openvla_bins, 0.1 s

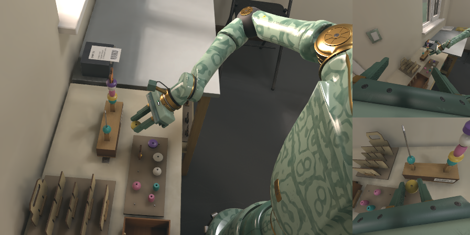R -123 19 1016, -79 52 34, -28 -79 54, 32. L 69 220 432, -64 -42 65, 75 -14 65, 110. Camera 953, 12 -60 -79

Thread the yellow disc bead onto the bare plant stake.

124 119 112 127 134 136 60 128 128 128 128 128 128 255
